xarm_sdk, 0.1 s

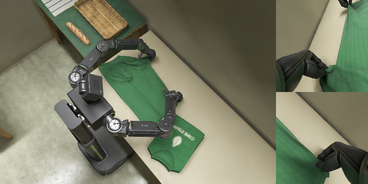R 587 -239 30, -16 1 -99, 99 -5 -16, 0, tips 13 29 105, 22 40 105, 4 42 107, -11 38 102, -23 40 92. L 667 138 44, -5 6 -100, -68 73 8, 0, tips 11 -31 105, 21 -39 105, 2 -41 107, -11 -38 102, -23 -40 92. Base. Camera -84 -728 2030, 23 33 -92, 77 -64 -4
right.set_servo_cartesian([587.1, -238.5, 29.8, -171.0, -0.1, 87.2])
right.set_gripper_position(0)
right.move_thumb(13.2, 29.2, 105.1)
right.move_index(22.4, 40.5, 105.0)
right.move_middle(4.4, 41.9, 107.2)
right.move_ring(-10.7, 38.3, 102.5)
right.move_little(-23.3, 40.2, 92.2)
left.set_servo_cartesian([667.2, 137.7, 43.5, 175.5, -0.1, -136.7])
left.set_gripper_position(0)
left.move_thumb(10.6, -31.3, 105.4)
left.move_index(21.1, -39.3, 104.6)
left.move_middle(1.6, -41.1, 107.0)
left.move_ring(-10.6, -37.8, 102.4)
left.move_little(-23.3, -39.8, 91.7)
base.move(0.0, 0.0, 0.0)

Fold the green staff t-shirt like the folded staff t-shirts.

right.set_servo_cartesian([587.5, -238.1, 28.0, -170.3, 0.2, 87.2])
right.move_thumb(14.5, 50.7, 96.4)
right.move_index(15.9, 29.5, 99.6)
right.move_middle(4.3, 33.5, 102.8)
right.move_ring(-10.6, 38.2, 102.4)
right.move_little(-23.2, 40.2, 92.2)
left.set_servo_cartesian([669.6, 137.3, 39.7, 175.2, 0.0, -138.1])
left.move_thumb(14.3, -53.9, 96.6)
left.move_index(16.6, -30.0, 100.8)
left.move_middle(3.9, -32.6, 102.5)
left.move_ring(-10.6, -37.7, 102.4)
left.move_little(-23.2, -39.7, 91.7)
base.move(-0.1, 0.0, 0.0)
